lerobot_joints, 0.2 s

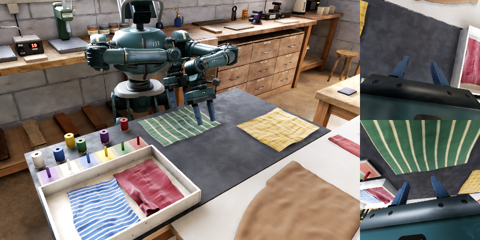R joints 103 2 -93 93 -99 83 -109, 452 93 134, 38 7 -92, -34 94 -7, 56. L joints 96 29 -90 85 68 -83 -103, 612 147 134, 48 11 -87, 33 -94 7, 56. Torso joints 291. Base. Camera 1440 -224 651, -83 26 -50, 29 96 2
{"right_j1.pos": 103.0, "right_j2.pos": 2.4, "right_j3.pos": -92.6, "right_j4.pos": 92.7, "right_j5.pos": -99.5, "right_j6.pos": 83.4, "right_j7.pos": -109.3, "right_grip.pos": 51, "left_j1.pos": 96.0, "left_j2.pos": 29.0, "left_j3.pos": -89.8, "left_j4.pos": 85.0, "left_j5.pos": 67.6, "left_j6.pos": -83.0, "left_j7.pos": -102.5, "left_grip.pos": 51, "t1.pos": 291.4, "forward.pos": 0.0, "left.pos": 0.0, "turn_left.pos": 0.0}

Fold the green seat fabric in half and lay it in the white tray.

{"right_j1.pos": 102.7, "right_j2.pos": 3.2, "right_j3.pos": -92.7, "right_j4.pos": 100.3, "right_j5.pos": -100.0, "right_j6.pos": 84.0, "right_j7.pos": -101.6, "right_grip.pos": 51, "left_j1.pos": 96.6, "left_j2.pos": 31.5, "left_j3.pos": -91.7, "left_j4.pos": 93.6, "left_j5.pos": 68.2, "left_j6.pos": -84.9, "left_j7.pos": -97.3, "left_grip.pos": 51, "t1.pos": 289.5, "forward.pos": 0.0, "left.pos": 0.0, "turn_left.pos": 0.0}
